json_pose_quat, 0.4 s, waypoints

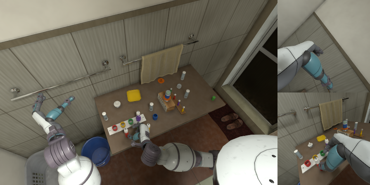R 541 119 143, 53 44 -72, 64 -77 1, 26, tips 21 26 153, 22 90 155, 9 55 92. L 680 407 525, 85 -52 -10, -52 -86 3, 119, tips 21 13 152, 30 -130 154, 6 -130 154. Base. Camera 176 224 1106, 53 -23 -82, -42 -91 -2
{"right": {"position": [0.541, 0.119, 0.143], "rotation": [0.125, -0.871, -0.318, -0.352], "gripper": 0.026, "thumb": [0.021, 0.026, 0.153], "index": [0.022, 0.090, 0.155], "middle": [0.009, 0.055, 0.092]}, "left": {"position": [0.680, 0.407, 0.525], "rotation": [0.192, 0.718, -0.187, 0.643], "gripper": 0.119, "thumb": [0.021, 0.013, 0.152], "index": [0.030, -0.130, 0.154], "middle": [0.006, -0.130, 0.154]}, "base": [0.000, 0.000, 0.000]}

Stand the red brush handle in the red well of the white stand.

{"right": {"position": [0.558, 0.133, 0.121], "rotation": [0.127, -0.871, -0.319, -0.352], "index": [0.022, 0.091, 0.155], "middle": [0.009, 0.054, 0.092]}, "left": {"position": [0.681, 0.406, 0.525]}}
